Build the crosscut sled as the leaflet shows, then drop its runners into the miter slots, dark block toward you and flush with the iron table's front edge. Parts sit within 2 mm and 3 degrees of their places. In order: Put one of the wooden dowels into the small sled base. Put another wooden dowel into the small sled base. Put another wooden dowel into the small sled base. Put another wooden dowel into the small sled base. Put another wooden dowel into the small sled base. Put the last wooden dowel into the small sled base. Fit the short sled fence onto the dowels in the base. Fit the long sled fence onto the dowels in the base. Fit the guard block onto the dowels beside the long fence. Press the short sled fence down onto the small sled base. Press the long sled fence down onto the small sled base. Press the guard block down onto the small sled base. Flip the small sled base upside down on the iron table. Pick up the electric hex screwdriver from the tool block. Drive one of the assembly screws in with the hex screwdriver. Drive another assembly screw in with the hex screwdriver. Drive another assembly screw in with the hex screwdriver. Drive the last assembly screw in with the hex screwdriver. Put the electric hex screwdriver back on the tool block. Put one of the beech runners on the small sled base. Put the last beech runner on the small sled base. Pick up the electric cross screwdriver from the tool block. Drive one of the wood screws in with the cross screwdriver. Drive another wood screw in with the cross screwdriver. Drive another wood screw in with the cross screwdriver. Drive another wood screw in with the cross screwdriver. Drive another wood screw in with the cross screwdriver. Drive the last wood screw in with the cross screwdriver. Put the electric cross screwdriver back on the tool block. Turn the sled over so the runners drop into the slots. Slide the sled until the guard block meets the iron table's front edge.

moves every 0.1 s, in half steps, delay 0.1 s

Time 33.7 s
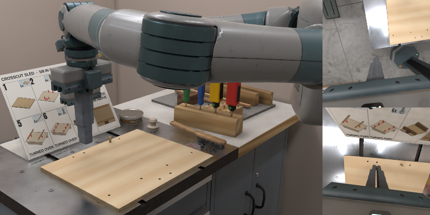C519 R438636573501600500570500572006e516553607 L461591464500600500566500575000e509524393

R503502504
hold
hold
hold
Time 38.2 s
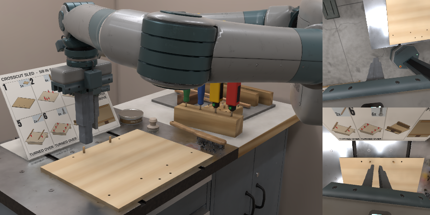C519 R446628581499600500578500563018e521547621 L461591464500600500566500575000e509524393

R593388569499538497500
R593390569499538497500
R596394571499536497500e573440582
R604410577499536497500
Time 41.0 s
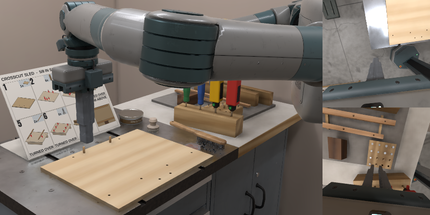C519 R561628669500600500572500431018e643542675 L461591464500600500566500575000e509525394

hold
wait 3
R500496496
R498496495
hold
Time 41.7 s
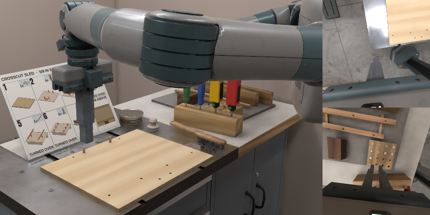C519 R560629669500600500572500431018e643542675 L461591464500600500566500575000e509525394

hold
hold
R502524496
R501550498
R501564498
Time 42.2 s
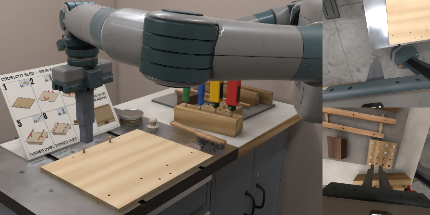C519 R560629669500600500572500431018e643541675 L461591464500600500566500575000e509525394

R503558499
R503536499
R504516497
hold
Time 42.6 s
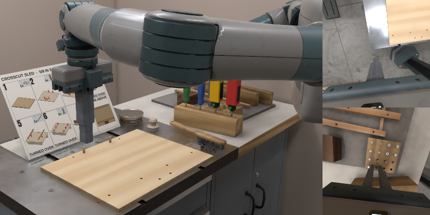C519 R560640669500600500572500431018e639541676 L461591464500600500566500575000e509525394

R502498496500502500492
hold
hold
hold
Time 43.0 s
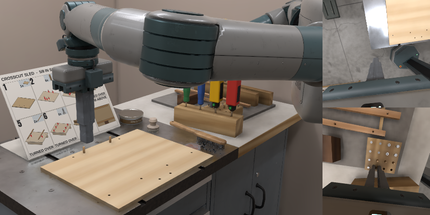C519 R560640669500600500572500430010e639541676 L461591464500600500566500575000e509525394

R501496498502498501490
hold
hold
hold
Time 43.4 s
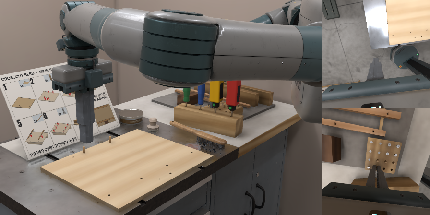C519 R560640669500600500572500431006e639541676 L461591464500600500566500575000e509525394

hold
R501486498
R501474498
R503462499
R504458497e511506496
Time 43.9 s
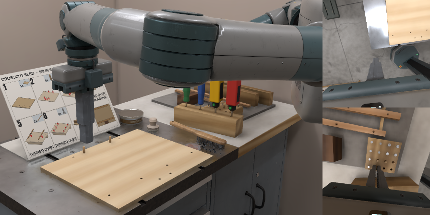C519 R560639669500600500572500431006e640541676 L461591464500600500566500575000e509525394

R503450495
R498438490500498500500
R491408478498486499500
R485382463498472499500
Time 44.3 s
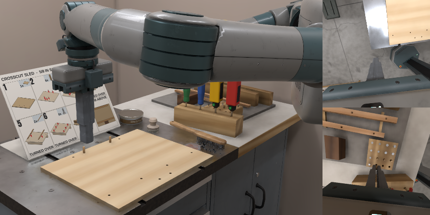C519 R560630669500600500572501431006e643542675 L461591464500600500566500575000e509525394

R480360452500462500500
R479354444501460498500
R477356439501460498500
R472364427499458497500
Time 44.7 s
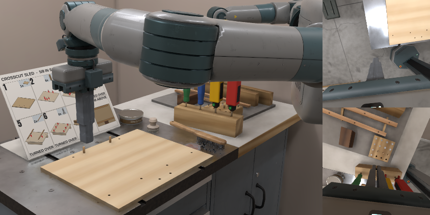C519 R557609662499600500584501445006e641541676 L461591464500600500566500575000e509525394

R462388407498456499500
R453418384498452499500
R444454367499454497500
R440478358499456497500e355466503
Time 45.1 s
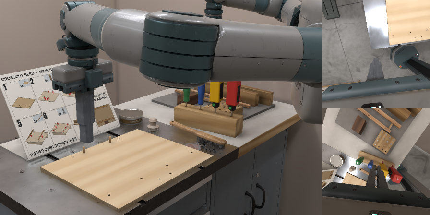C519 R550588647499600500595501469006e628538678 L461591464500600500566500575000e509525394

R438492352498458499500e347460492
R439496350499458502500e343460483 Le497498505
R440498351499458502500e337466472
R439502350497460501500e329468457
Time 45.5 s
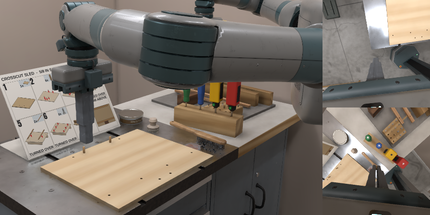C519 R539586623500600501600500495006e603531678 L461592464500600500566500575000e509525394

R440516353497458501500e334476448
R440530358497458501500
R442556366497458501500
R447578375497458501500
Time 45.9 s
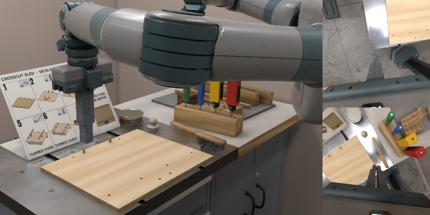C519 R529588598500600501598500520006e574526669 L461591464500600500566500575000e509524394

R453598384497458501500
R456606391497460501500e384554419
R456612395499460502500
R456612395499460502500
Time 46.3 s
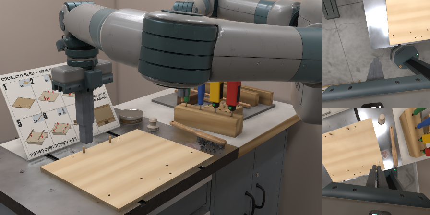C519 R520603578501600501590499543006e551533656 L461591464500600500566500575000e509524394

R456612397499460502500
R456610400496460503500
R465602418498468504500e440564423
R475590438498476504500
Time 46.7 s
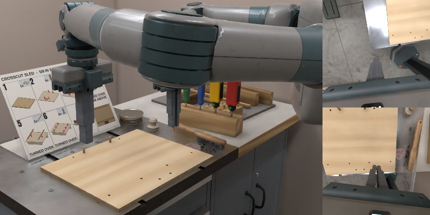C519 R512622560501600501577499564006e534544640 L461591464500600500566500575000e509524394

R488574467499486502500
R495558488
R501534498
R501516503
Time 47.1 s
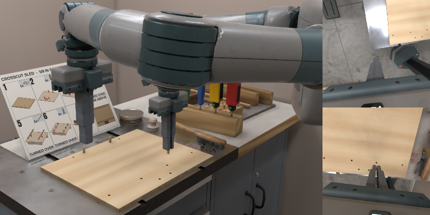C519 R509636551501600501570499572006e529553632 L461591464500600500566500575000e509525393

hold
hold
hold
hold
hold
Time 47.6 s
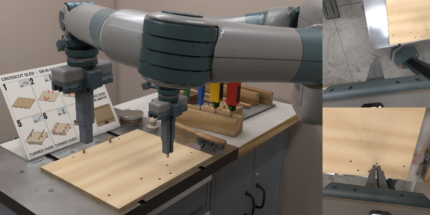C519 R509638552500600500569500572006e529554632 L461591464500600500566500575000e509525393

R504498502
R504500504
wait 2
R502498501
hold
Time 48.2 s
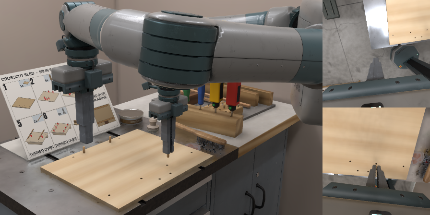C519 R509638552500600500570500572006e529554633 L461591464500600500566500575000e509525393

hold
R499516502
R498532504
R498540504
R501534503
R502526501
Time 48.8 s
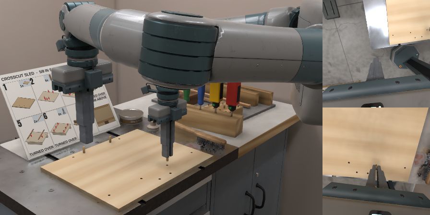C519 R508643552501600500569499572006e530557632 L461591464500600500566500575000e509525393

R502522501499500502500
R503518499
R502514501
hold
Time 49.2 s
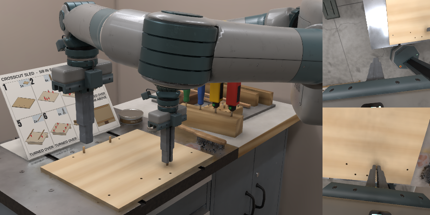C519 R508647552500600500570500572006e530560632 L461591464500600500566500575000e509525394

R502508501
hold
hold
hold
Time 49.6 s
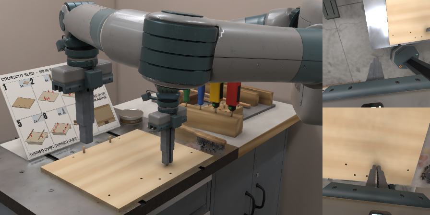C519 R508648552500600500570500572006e530561632 L461591464500600500566500575000e509525394

hold
R502498501
R502496501500500500515
R502494501500500500512
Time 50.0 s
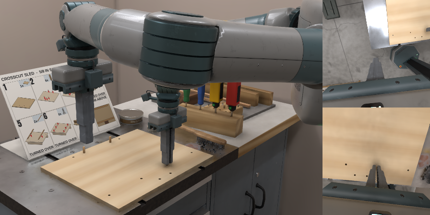C519 R508648552500600500569500572006e530561632 L461591464500600500566500575000e509525394

hold
R502496501
R502496501
R502490501e496488498
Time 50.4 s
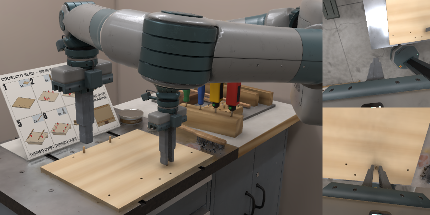C519 R508647552500600500569500572018e530561632 L461591464500600500566500575000e509525393

R502480501
R502474501
R504472502
R506460505500502500500
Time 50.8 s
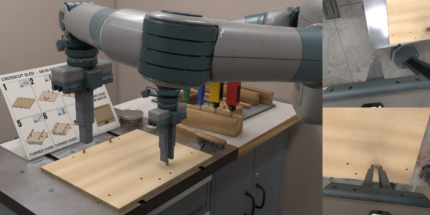C519 R508644552500600500569500572018e530558632 L461591464500600500566500575000e509524393

R511444514500508500500
R526420542500520500500
R546402573500530500500
R560386595500540500500e574430593
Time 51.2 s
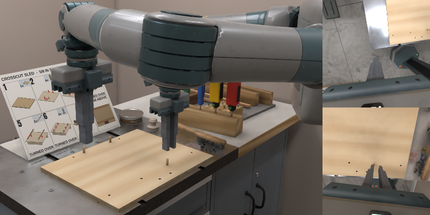C519 R510634556500600500574500567018e531553636 L461592464500600500566500575000e509524393

R565382602500542500500e584424591
R565380602501544498500e594424590 Le496504504
R565384602501544498500e602430583
R564382599501544498500e612434581 Le497498505
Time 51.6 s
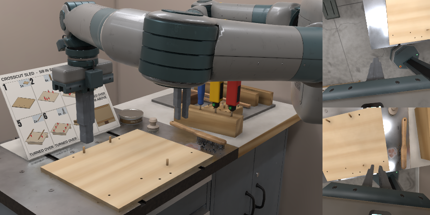C519 R521614574499600500589501546018e546541652 L461591464500600500566500575000e509524393

R565384602501544498500e620442574
R569392608501546498500e636450573
R575408618501546498500
R582436626499546497500
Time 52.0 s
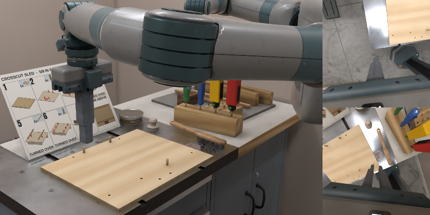C519 R532595592499600500598501521018e567530666 L461591464500600500566500575000e509524394

R586458635499544497500
R589480639501544498500
R589492643501544498500
R590498642502544496500
